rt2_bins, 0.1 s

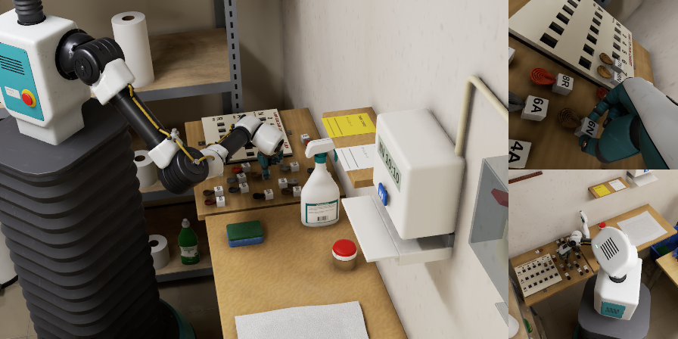R 398 -398 843, 3 2 -100, 85 53 4, 9, tips 15 30 125, 15 66 125, 7 43 74, -10 40 66, -21 39 60. Base. Camera -1058 -1338 2092, 67 46 -58, 53 -85 -5

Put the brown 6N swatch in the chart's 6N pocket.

0 128 128 132 128 128 128 255 128 128 128 128 128 128 128 128 128 128 128 128 128 128 128 128 128 128
